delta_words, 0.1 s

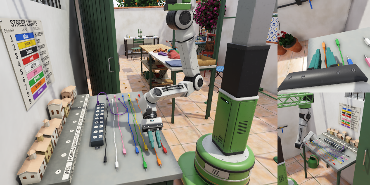R 59 512 619, 13 57 -81, -99 0 -16, 21. Base. Camera 562, -1 38 92, 100 3 0

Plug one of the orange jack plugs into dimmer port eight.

R right 1 down 1 near 4 tipaway 0 B500500500
